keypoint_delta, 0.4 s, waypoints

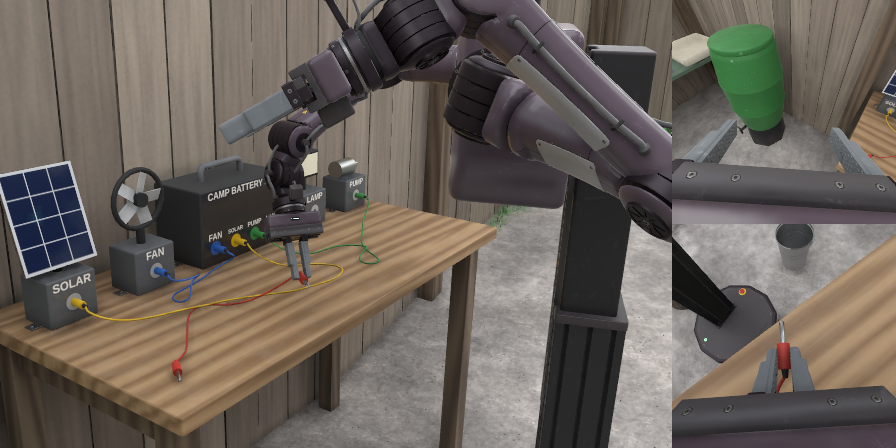R -60 535 1325, 20 83 -52, -93 0 -36, 14. L -97 139 756, -87 50 -5, 2 14 99, 110. Base. Camera 635, 1 31 95, 100 -2 0

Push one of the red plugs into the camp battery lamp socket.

R525502543432500478456501506 L499501500 B500500500
